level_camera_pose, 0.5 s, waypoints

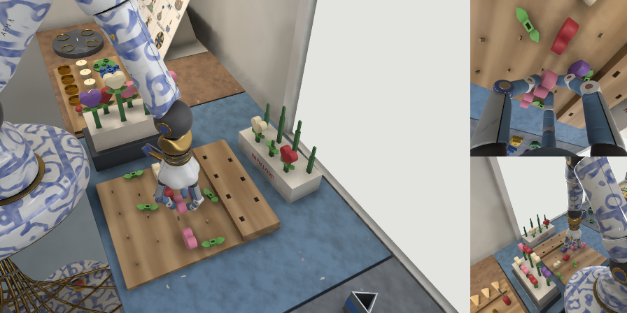R -100 716 559, 0 100 0, 90 0 44, 26, tips 0 -23 146, 17 10 146, -17 10 146. Base. Camera 792, 2 71 70, 100 -4 0
R475679390500600500590500544026t500500500i500500500m500500500 B500500500

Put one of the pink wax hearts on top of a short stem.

R494664405500600500588500547011t500505498i499497499m502497499
